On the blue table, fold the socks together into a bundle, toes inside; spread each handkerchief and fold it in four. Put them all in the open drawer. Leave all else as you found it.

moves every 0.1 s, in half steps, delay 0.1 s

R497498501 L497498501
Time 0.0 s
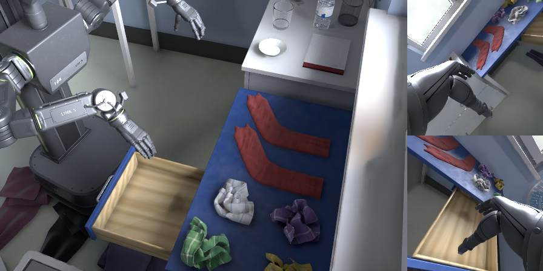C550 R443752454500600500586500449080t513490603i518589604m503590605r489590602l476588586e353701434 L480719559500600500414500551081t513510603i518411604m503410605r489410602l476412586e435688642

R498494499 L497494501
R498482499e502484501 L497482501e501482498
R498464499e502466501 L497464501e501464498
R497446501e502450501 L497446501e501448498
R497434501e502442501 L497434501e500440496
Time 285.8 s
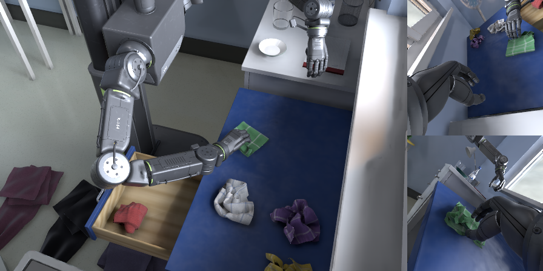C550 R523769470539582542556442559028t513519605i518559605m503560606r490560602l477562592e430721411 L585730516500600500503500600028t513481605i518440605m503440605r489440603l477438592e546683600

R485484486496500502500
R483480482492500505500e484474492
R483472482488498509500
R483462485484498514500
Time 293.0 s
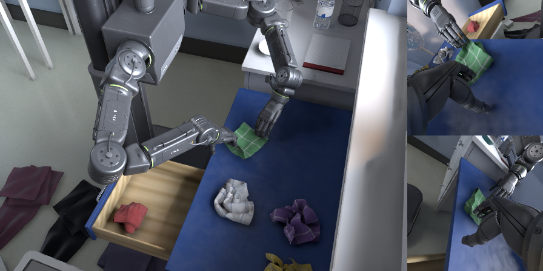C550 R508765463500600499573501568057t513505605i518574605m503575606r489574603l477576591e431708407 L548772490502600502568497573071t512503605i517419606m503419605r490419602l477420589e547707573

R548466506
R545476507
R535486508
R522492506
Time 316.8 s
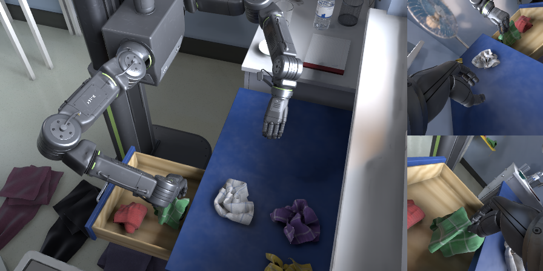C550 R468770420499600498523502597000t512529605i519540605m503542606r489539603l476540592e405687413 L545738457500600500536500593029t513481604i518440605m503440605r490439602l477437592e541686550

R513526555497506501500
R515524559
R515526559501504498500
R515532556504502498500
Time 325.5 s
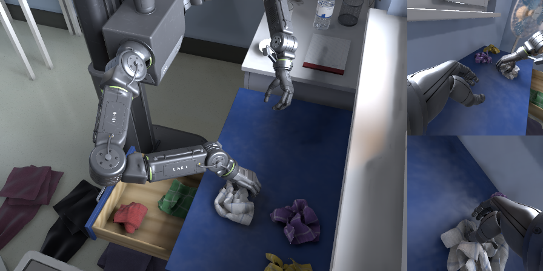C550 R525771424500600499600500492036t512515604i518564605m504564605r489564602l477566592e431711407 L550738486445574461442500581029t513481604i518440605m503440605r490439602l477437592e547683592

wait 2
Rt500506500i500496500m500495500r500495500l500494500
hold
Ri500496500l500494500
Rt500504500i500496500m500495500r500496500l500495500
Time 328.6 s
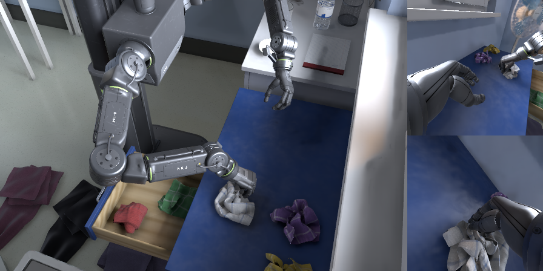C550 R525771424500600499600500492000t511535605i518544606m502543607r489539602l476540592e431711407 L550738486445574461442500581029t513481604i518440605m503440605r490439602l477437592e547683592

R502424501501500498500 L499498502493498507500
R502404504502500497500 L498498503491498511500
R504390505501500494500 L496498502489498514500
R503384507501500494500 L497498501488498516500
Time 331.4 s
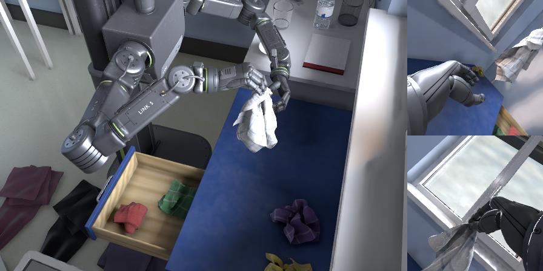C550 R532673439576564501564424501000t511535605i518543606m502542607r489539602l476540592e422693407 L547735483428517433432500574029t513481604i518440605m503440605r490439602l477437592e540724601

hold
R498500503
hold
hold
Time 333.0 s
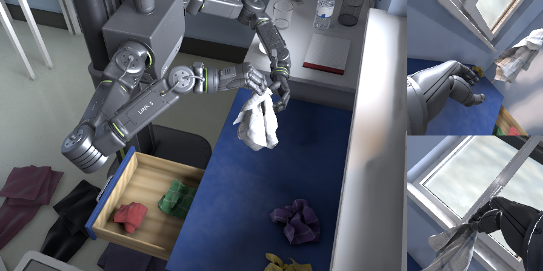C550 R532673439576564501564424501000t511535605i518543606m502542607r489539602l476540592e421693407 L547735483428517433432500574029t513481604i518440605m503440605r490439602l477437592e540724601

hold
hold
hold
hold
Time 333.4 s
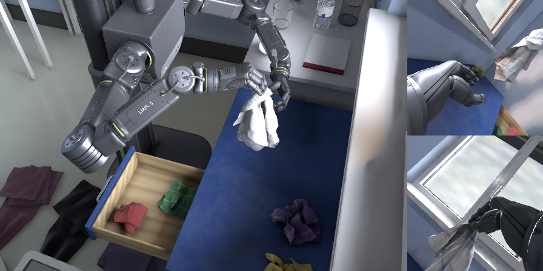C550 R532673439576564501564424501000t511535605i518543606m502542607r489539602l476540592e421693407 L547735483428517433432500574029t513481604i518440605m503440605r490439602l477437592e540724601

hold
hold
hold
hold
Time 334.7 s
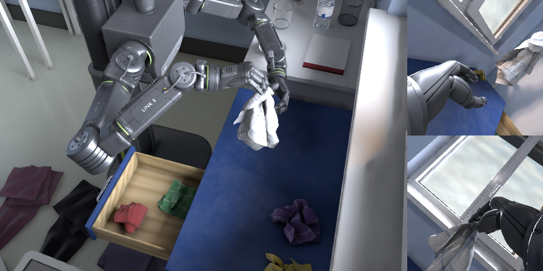C550 R533673439576564496564423497000t511535605i518543606m502542607r489539602l476540592e426695406 L547734481434514426426501567043t513489604i518433605m503433605r490433602l477431592e540725600

R515492509500522500500 L492494474491470504500
R515492509500522500500 L491496473490468505500
R515492509498522499500 L492496474491468504500
R514492511498522499500 L490496475491468504500
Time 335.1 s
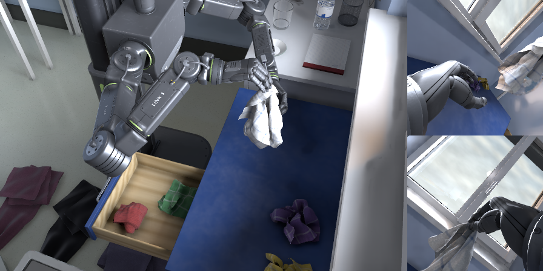C550 R536672440575565487564424489000t511535605i518543606m502542607r489539602l476540592e436697405 L546734476447509415415502553044t513489604i518433605m503432605r490432602l477430592e541724599

R514492511500522500500 L491496476491468504500
R514494511500522500500e562496506 L490496475491470504500
R516494512500522500500e550472507 L491498476490470505500e501512475
R517494515498522499500e534446507 L491496473490470505500e491532457
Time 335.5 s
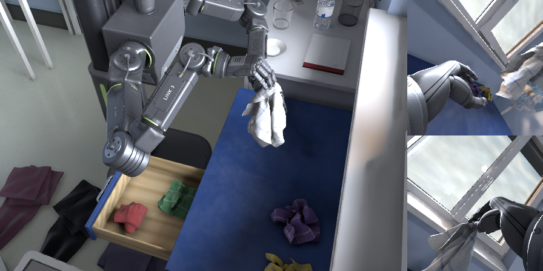C550 R538671441573564478562424481000t511535605i518543606m502542607r489539602l476540592e447698406 L546733471463503407407503537044t513489604i518433605m503432605r490432602l477430592e542724594

R518492520498520499500e516406508 L491496473490468505500
R517492515500520500500e493370515 L491496473491468504500
R517494515500520500500e484348526 L491496473491468504500
R511494505500522500500e476342539 L491496473491470504500
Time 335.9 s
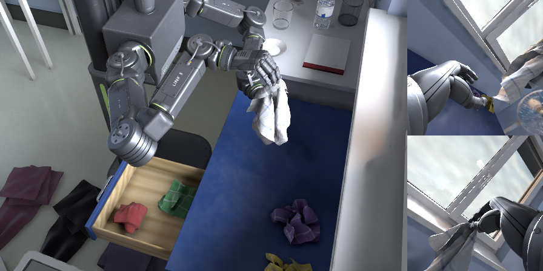C550 R542671443570564469559423474000t512535605i518544606m502542607r489539602l476540592e451685407 L545732466480497402402502520044t513489604i518433605m503432605r490432602l477430592e540729586

R507494497500522500500e479368541 L492496479491474504500
R502492492500518500500e484404537 L493496484493480503500
Re493446524 L496496491496486502500
L496498495
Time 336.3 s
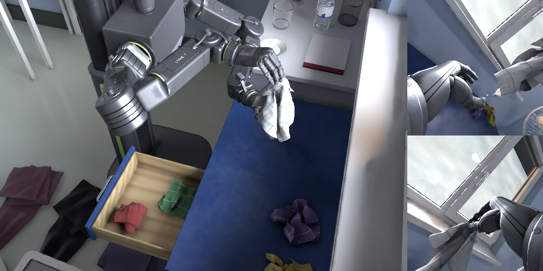C550 R544670443567564462555423468000t512535605i518544606m502542607r489539602l476540592e448663413 L544732462495492400400500505044t513489604i518433605m503432605r490432602l477430592e538735579

hold
hold
hold
hold
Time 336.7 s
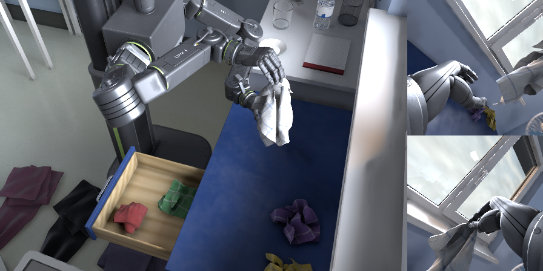C550 R544670443566564460555423467000t512535605i518544606m502542607r489539602l476540592e447660415 L544732461499491400400500501044t513489604i518433605m503432605r490432602l477430592e537736577

hold
hold
hold
hold
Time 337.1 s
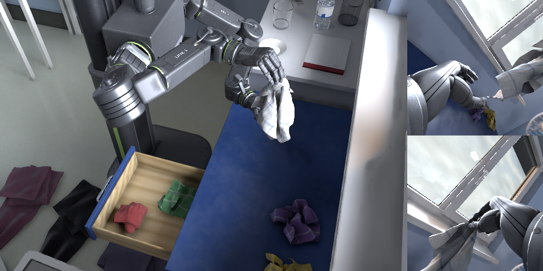C550 R544670443566564460555423467000t512535605i518544606m502542607r489539602l476540592e447660415 L544732461499491400400500501044t513489604i518433605m503432605r490432602l477430592e537736577

hold
Le508488498
Le521462492
Le536432484
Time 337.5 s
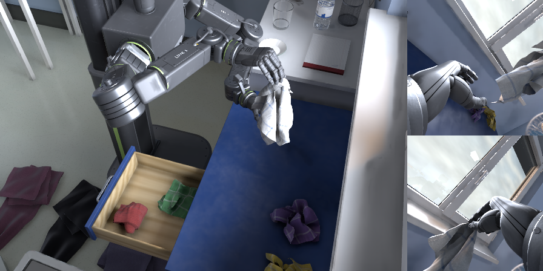C550 R544670443566564460555423467000t512535605i518544606m502542607r489539602l476540592e447660415 L544732461499491400400499501044t513489604i518433605m503432605r490432602l477430592e537735577

Le541410476
Le538402469
Le532396463
Le522410464
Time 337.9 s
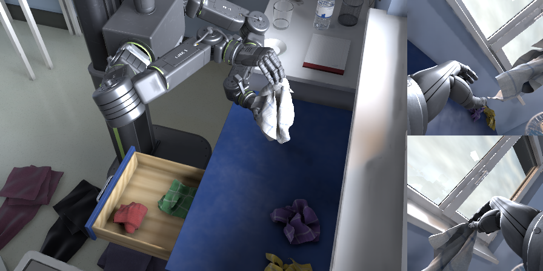C550 R544670443566564460555423467000t512535605i518544606m502542607r489539602l476540592e447660415 L544732461498491400400500502044t513489604i518433605m503432605r490432602l477430592e543723573

hold
hold
hold
hold
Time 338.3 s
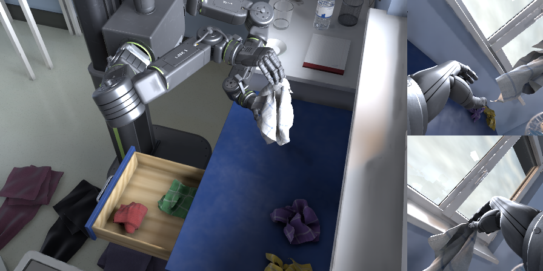C550 R544670443566564460555423467000t512535605i518544606m502542607r489539602l476540592e447660415 L544732461499491400400500501044t513489604i518433605m503432605r490432602l477430592e546712569

hold
hold
hold
hold
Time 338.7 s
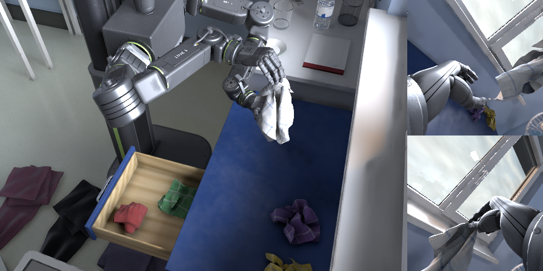C550 R544670443566564460555423467000t512535605i518544606m502542607r489539602l476540592e447660415 L544732461499491400400500502044t513489604i518433605m503432605r490432602l477430592e546712569

hold
hold
hold
hold
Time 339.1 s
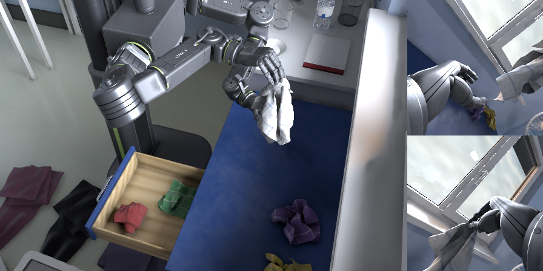C550 R544670443566564460555423467000t512535605i518544606m502542607r489539602l476540592e447660415 L544732461499491400400500502044t513489604i518433605m503432605r490432602l477430592e546712569

hold
hold
hold
hold
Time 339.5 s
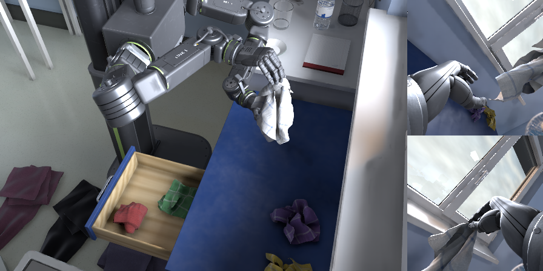C550 R544670443566564460555423467000t512535605i518544606m502542607r489539602l476540592e447660415 L544732461499491400400500502044t513489604i518433605m503432605r490432602l477430592e546712569

L497500493
L493502481e494516487
L488504469e488532478
L486504458e483542473
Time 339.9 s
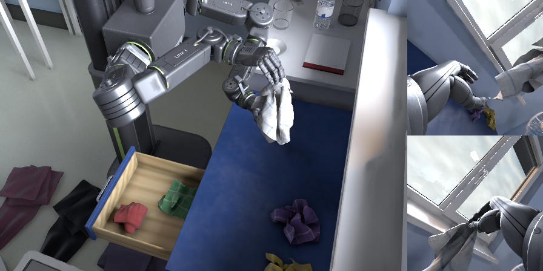C550 R544670443566564460555423467000t512535605i518544606m502542607r489539602l476540592e447660415 L544732459498492400400500502044t513489604i518433605m503432605r490432602l477430592e545713568

L484502453e479546469
L485500451e476546466
L488494450e476540466
L494488452e480526464
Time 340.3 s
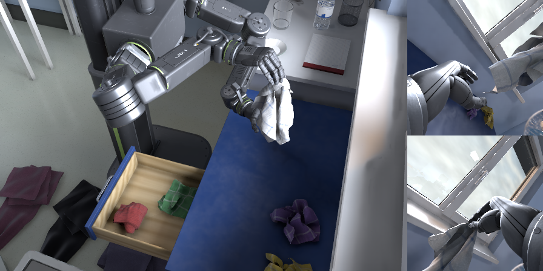C550 R544670443566564460555423467000t512535605i518544606m502542607r489539602l476540592e447660415 L541733451498491400400500502044t513489604i518433605m503432605r490432602l477430592e542720563

L498486461
L499486471
L501490484
hold
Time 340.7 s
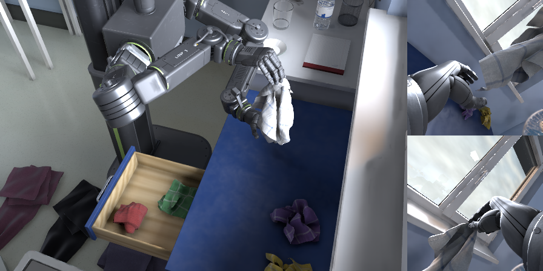C550 R544670443566564460555423467000t512535605i518544606m502542607r489539602l476540592e447660415 L541731445498491400400500502044t513489604i518433605m503432605r490432602l477430592e539723558

hold
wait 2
L499496502t500495500i500505500m500505500r500505500l500505500
hold
L497496501t500495500i500505500r500505500
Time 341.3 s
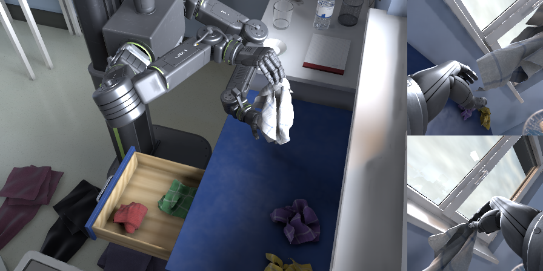C550 R544670443566564460555423467000t512535605i518544606m502542607r489539602l476540592e447660415 L541731444498491400400500502043t513489604i518433605m503433605r490433602l477431592e539722557

Lt500496500i500505500m500505500r500505500l500504500
Lt500497500i500504500r500505500l500505500
L499498502t500497500i500504500m500504500r500505500
Lt500497500i500504500m500504500r500505500l500505500
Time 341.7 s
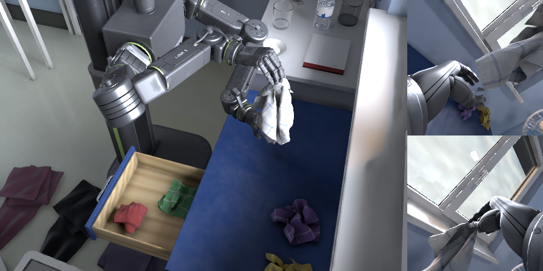C550 R544670443566564460555423467000t512535605i518544606m502542607r489539602l476540592e447660415 L541730444498491400400500502031t513483604i518440605m503439605r490440602l477437592e539722556

Lt500497500i500504500m500504500r500505500l500505500
Lt499496500i500504500m500504500r500505500l500505500
Li500504500m500504500r500505500l500505500
Lt500496500i500504500m500504500r500505500l500505500
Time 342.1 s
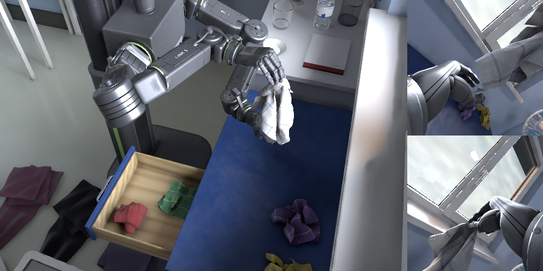C550 R544670443566564460555423467000t512535605i518544606m502542607r489539602l476540592e447660415 L541730444499491400400500502023t513480604i518445605m503444605r490446602l477443592e539722556

Lt500496500i500504500m500504500r500505500l500505500
Lt500496500i500505500m500505500r500505500l500505500
Lt500496500i500505500m500505500r500505500l500506500
Lt500496500i500505500m500505500r500505500l500506500
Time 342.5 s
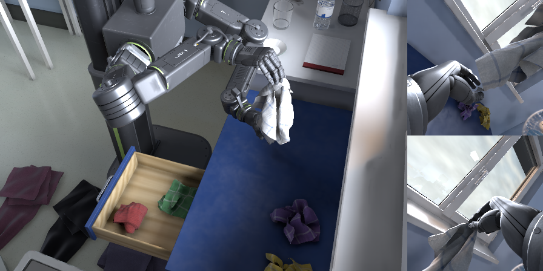C550 R544670443566564460555423467000t512535605i518544606m502542607r489539602l476540592e447660415 L541730444498491400400500502014t513475604i518449605m503449605r490452602l477449592e539722556

Lt500496500i500505500m500505500r500505500l500506500
Lt500496500i500505500m500505500r500505500l500506500
Lt500496500i500505500m500505500r500505500l501505500
Lt500496500i500505499m500505500r500504500
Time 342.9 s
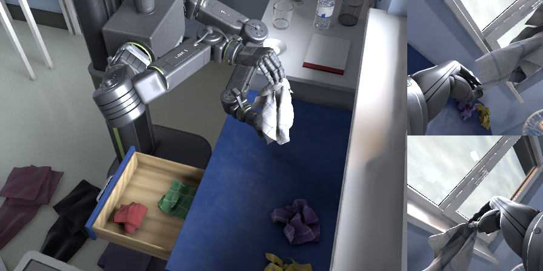C550 R544670443566564460555423467000t512535605i518544606m502542607r489539602l476540592e447660415 L541730444498491400400500502003t513471604i518455606m503455605r490458602l476457592e539722556

Lt500496500i500505498m500505500
Lt500495500m500505500
Lt500494500
Lt500494499i499501500m500502499
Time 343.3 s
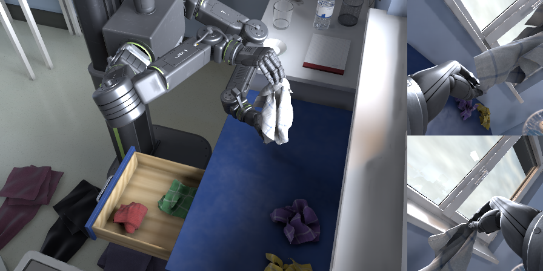C550 R544670443566564460555423467000t512535605i518544606m502542607r489539602l476540592e447660415 L541730444498491400400500502000t513470605i518458605m503459606r489461602l477460592e539722556

Lt501486495i499507498m501505497
Lt502478491i498512496m501508496
Lt502476489i498514494m501508496
hold
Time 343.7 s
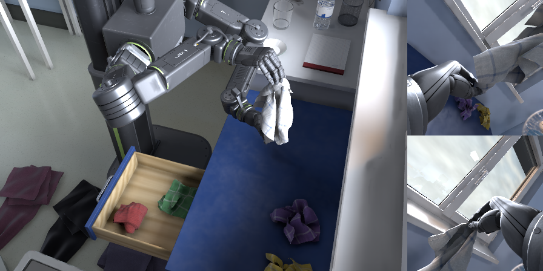C550 R544670443566564460555423467000t512535605i518544606m502542607r489539602l476540592e447660415 L541730444498491400400500502000t513467605i518457606m503460606r490462602l477460592e539722556

hold
hold
hold
hold
hold
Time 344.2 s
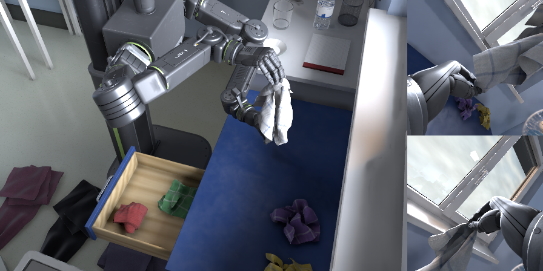C550 R544670443566564460555423467000t512535605i518544606m502542607r489539602l476540592e447660415 L541730444498491400400500502000t513465604i520458605m502462606r490462602l477460592e539722556

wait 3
R496498495 L501494506499508497500
R493500489500496500500 L504490509499516497500
R488502478500492500500 L506484513499526497500
R486504473503488499500 L508480517502534497500
R483506466504486500500 L509476520505540496500
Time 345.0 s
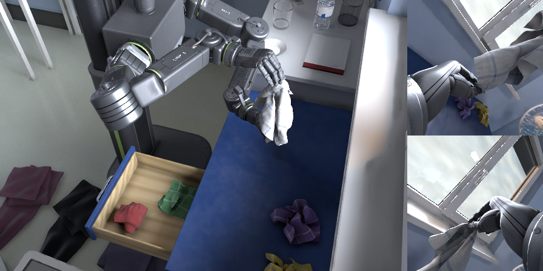C550 R543670441566564462555423468000t512535605i518544606m502542607r489539602l476540592e445662413 L541729445491491401400501509000t513465604i520458605m502462606r490462602l477460592e541721559

R484506464504484500500 L510474522505542496500
R484510464504482500500 L510472522507542497500
R484512464506482501500 L510470525508542495500e517466545
R483514466508482502500 L510466525509542494500
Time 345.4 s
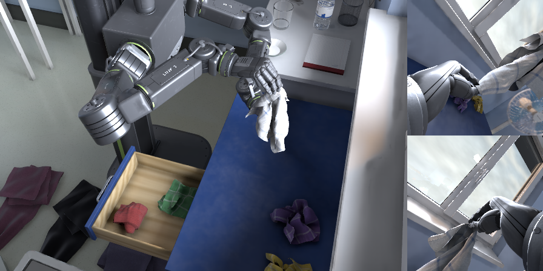C550 R541671435569565469558424471000t512535605i518544606m502542607r489539602l476540592e437670410 L542725448469494405405502531000t513465604i520458605m502462606r490462602l477460592e544716567

R482516468508480502500 L511466528510540495500
R484520469511480502500 L511464528513540494500
R485522472512478503500 L512460531516538493500
R487528475514474504500 L512456533517538492500
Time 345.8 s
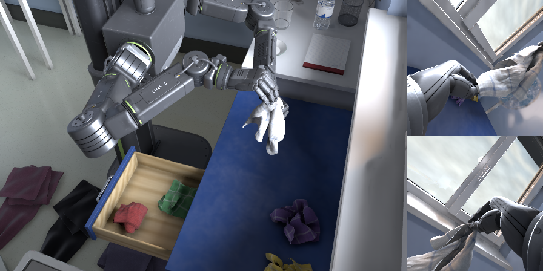C550 R538674430571567480562426474000t511535605i518544606m502542607r489539602l476540592e428679408 L544720452448500415415502552000t513465604i520458605m502462606r490462602l477460592e546712574

R488532481516472505500 L513450536518536490500
R489536484517470506500 L514450539518532485500
R490540489518472509500 L511448540518530478500
R492542490518472509500 L509450536517526473500
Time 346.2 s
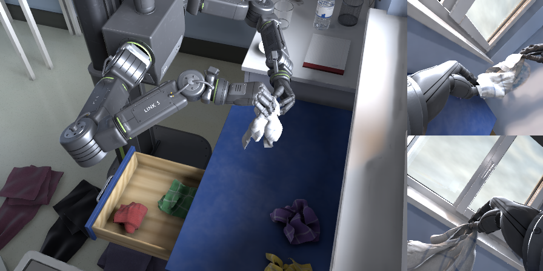C550 R536680426571570497568430478000t511535605i518544606m502542607r489539602l476540592e422688407 L545713457432512427427500568000t512465604i520458605m502462606r490462602l477460592e547712579

R493542493520474510500 L507450535516524470500
R493542493519474512500 L508452533515520467500
R494542494519476512500 L507454530514520466500
R493542496517476510500 L505454529514518466500
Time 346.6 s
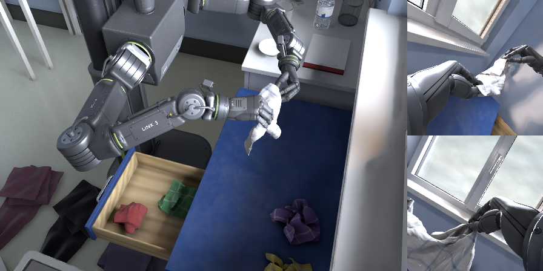C550 R535687425566574515575437481000t511535605i518544606m502542607r489539602l476540592e419692408 L547706463426530439437504578000t512465604i520458605m502462606r490462602l477460592e548705581

R494542499517478510500 L505456526512516465500
R494542499519478512500 L503458525513514463500
R494542499519480512500 L501458524511512462500e501442498
R496542500520480513500 L501458522511510462500
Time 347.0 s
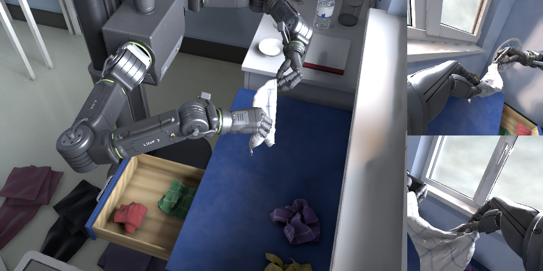C550 R534695425558575531581443486000t511535605i518544606m502542607r489539602l476540592e418694408 L548700468429548449446510584000t512464604i520458605m502462606r490462602l477460592e549697581

R497540501520480513500 L499458521511508462500
R498538503520480513500 L500458519510506461500
R498536508520480513500 L498460518510504461500
R500534512519480514500 L497462517508500460500
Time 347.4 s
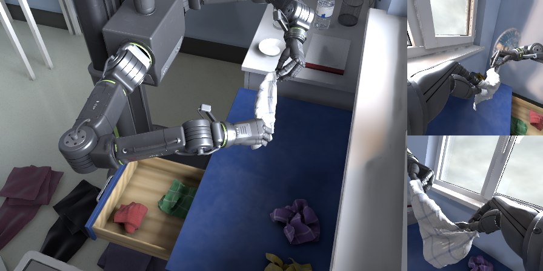C550 R534702425548575546586451489000t511535605i518544606m502543607r489539602l476540592e419694408 L549694471439566456453515587000t512464604i520458605m502462606r490462602l477460592e548688582

R501532517519482514500 L497462517506498459500
R504532521519482514500 L495464516504496460500
R504532524518484513500 L495464516502496462500
R505530526518486513500 L494468513502494462500e486446515
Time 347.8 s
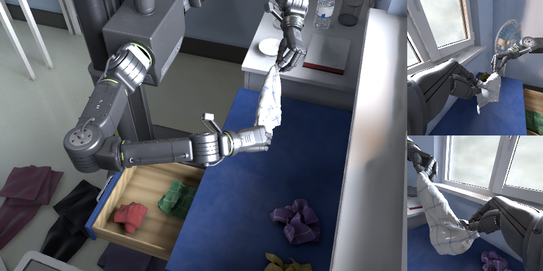C550 R533708427537572559591459493000t511535605i518544606m502543607r489539602l476540592e423692407 L549688473456579458457522588000t512464604i520458605m502462606r490462602l477460592e547679584

R505528529516486512500 L494468513501492463500
R507526530516488512500 L493472512500490462500
R506524532516488512500e531500496 L494474510499490464500
R508522533514490511500e531506496 L492476509497490463500
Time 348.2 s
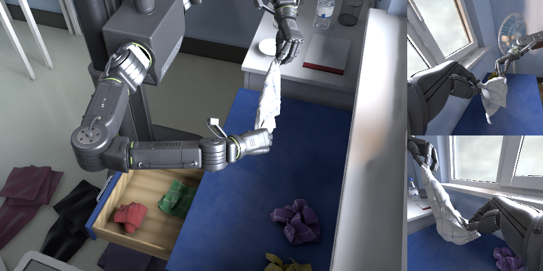C550 R534713432527568568594466497000t511535605i518544606m502543607r489539602l476540592e427690406 L549684475475587458459530586000t512464604i520458606m502462605r490462602l477460592e544670587

R508520533514490511500e531512496 L493478507496488465500
R507516528511492509500 L492482505497490470500
R505512522509494508500 L494486506498492477500
L495492504
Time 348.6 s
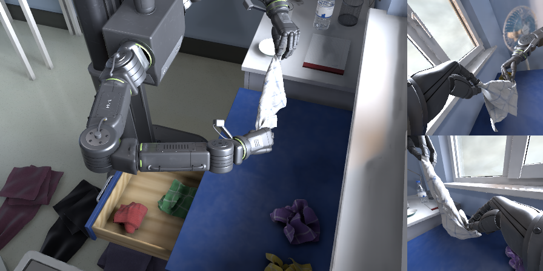C550 R536716437518564575596472500000t511535605i518544606m502543607r489539602l476540592e432691406 L549680476496589455460540583000t512464604i521458606m502462605r490462602l477460592e541664589

L498496503500498493500
R500498504
hold
R498498503
